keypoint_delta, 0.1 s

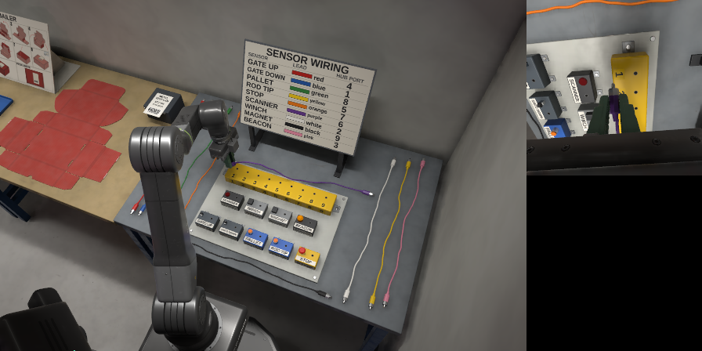R -186 1156 811, 9 99 -10, 40 6 91, 13. Base. Camera 2116, -5 84 54, 100 6 0

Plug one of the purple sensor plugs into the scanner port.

R451529467605461474593459451 B500500500
